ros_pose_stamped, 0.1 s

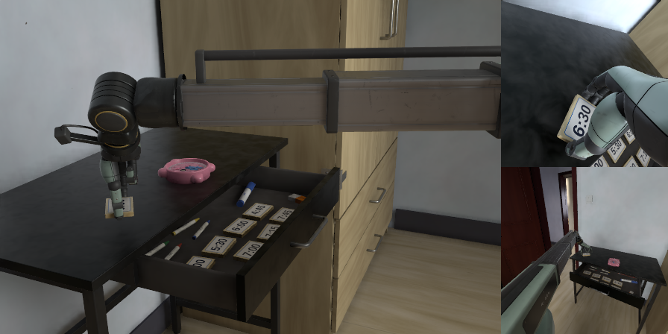R 466 747 151, 0 0 -100, 99 -13 0, 70, tips 15 6 124, 24 92 125, 6 92 125, -10 42 56. Camera -449 830 521, 89 -33 -33, -35 -94 -2
pose: {position: {x: 0.4655, y: 0.7472, z: 0.1512}, orientation: {x: -0.753, y: -0.659, z: 0.001, w: 0.000}}
gripper: {position: 0.0704}
thumb: {thumb_x: 0.0155, thumb_y: 0.0062, thumb_z: 0.1244}
index: {index_x: 0.0238, index_y: 0.0916, index_z: 0.1254}
middle: {middle_x: 0.0063, middle_y: 0.0916, middle_z: 0.1251}
ring: {ring_x: -0.0100, ring_y: 0.0421, ring_z: 0.0563}

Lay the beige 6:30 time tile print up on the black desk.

pose: {position: {x: 0.4795, y: 0.7774, z: 0.1391}, orientation: {x: -0.711, y: -0.703, z: -0.003, w: 0.000}}
gripper: {position: 0.0560}
thumb: {thumb_x: 0.0160, thumb_y: 0.0196, thumb_z: 0.1239}
index: {index_x: 0.0235, index_y: 0.0859, index_z: 0.1260}
middle: {middle_x: 0.0060, middle_y: 0.0841, middle_z: 0.1243}
ring: {ring_x: -0.0100, ring_y: 0.0421, ring_z: 0.0562}
